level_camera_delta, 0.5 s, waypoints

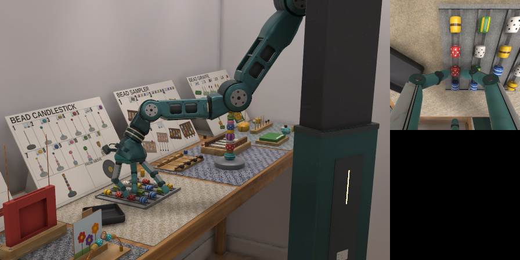R -179 521 1439, 6 100 -3, 86 -3 52, 92, tips 0 -23 152, 21 12 153, -100 58 134. Base. Camera 560, 0 23 97, 100 -1 0

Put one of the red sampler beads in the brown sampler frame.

R500514501500499499501t500499501i501500501m500500500 B500500500
